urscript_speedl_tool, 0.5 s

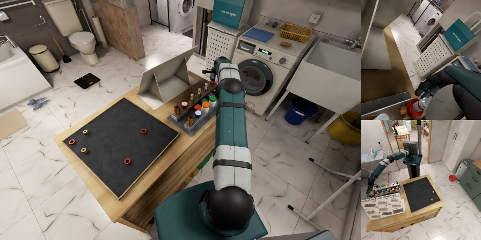R 215 695 873, 0 100 0, 13 0 99, 44, tips 15 17 124, 24 76 125, 6 76 125. Base. Head -18 52. Camera 778, 0 79 62, 100 0 0

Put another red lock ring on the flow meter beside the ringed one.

speedl(in_tool([0.028, -0.021, -0.089, 0.00, 0.00, -0.04]), a=5)
rq_move(139)
set_thumb([0.000, 0.000, 0.000])
set_index([0.000, 0.000, 0.000])
set_middle([0.000, 0.000, 0.000])
set_base([0.000, 0.000, 0.000])
set_head([0.00, 0.00])
